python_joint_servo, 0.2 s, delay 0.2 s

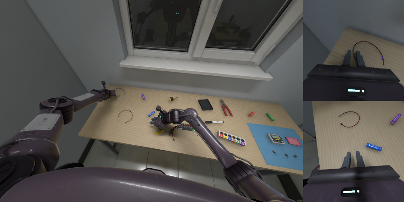R joints 23 19 -41 89 -58 -29 -150, 468 63 73, 17 65 -74, 97 -25 0, 16. L joints 61 40 -102 38 -7 -10 -70, 725 490 35, 73 23 -64, 30 -96 0, 16. Torso joints 804. Camera 132 15 710, 63 10 -77, 16 -99 0
right.servo_j([0.409, 0.333, -0.708, 1.560, -1.016, -0.511, -2.616])
right.gripper.move(0.016)
left.servo_j([1.071, 0.699, -1.772, 0.663, -0.116, -0.169, -1.226])
left.gripper.move(0.016)
torso.move(0.804)

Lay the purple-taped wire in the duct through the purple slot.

right.servo_j([0.409, 0.332, -0.709, 1.560, -1.015, -0.512, -2.616])
left.servo_j([1.014, 0.530, -1.765, 0.358, -0.093, -0.031, -1.226])
left.gripper.move(0.011)
